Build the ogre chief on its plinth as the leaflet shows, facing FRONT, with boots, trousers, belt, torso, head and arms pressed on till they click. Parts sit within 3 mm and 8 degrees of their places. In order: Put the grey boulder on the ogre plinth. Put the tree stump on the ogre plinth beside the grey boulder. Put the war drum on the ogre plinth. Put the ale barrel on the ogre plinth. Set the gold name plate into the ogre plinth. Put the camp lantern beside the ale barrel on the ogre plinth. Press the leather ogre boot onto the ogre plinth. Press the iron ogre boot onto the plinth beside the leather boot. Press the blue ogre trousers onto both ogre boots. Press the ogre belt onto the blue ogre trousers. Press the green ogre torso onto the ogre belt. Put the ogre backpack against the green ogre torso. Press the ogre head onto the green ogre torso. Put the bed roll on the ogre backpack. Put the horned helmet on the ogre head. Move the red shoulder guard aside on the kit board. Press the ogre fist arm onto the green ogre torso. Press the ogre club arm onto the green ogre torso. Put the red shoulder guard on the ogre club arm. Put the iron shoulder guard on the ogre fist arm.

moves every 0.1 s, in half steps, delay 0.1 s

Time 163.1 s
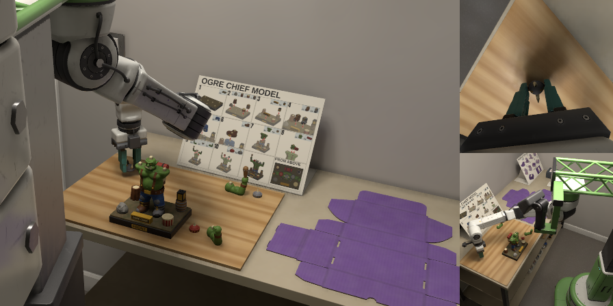C526 R437695617501600501585499553033e482623550

R517450451498484501500e543496467
R521452448498482501500
R520454446498484501500
R520456446498484501500
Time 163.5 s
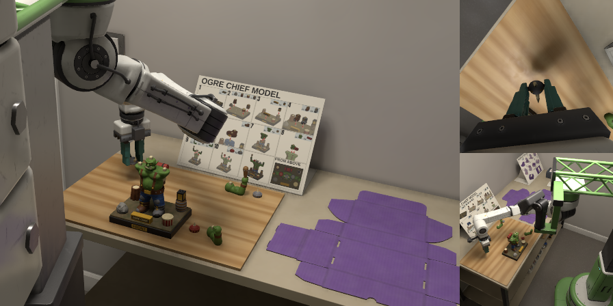C526 R440685609500600501579500561033e491621544

R520456446498482501500
R522454446498482501500
R523454448500484500500
R520454446498484499500
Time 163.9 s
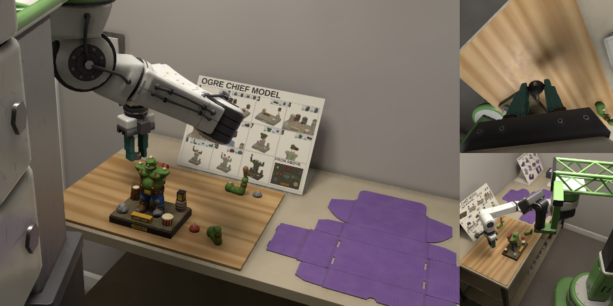C526 R445674596500600501570500571033e500617536

R521454448498484499500
R520454446498482501500e531484464
R520454446500482500500
R520454446500484500500e534470465
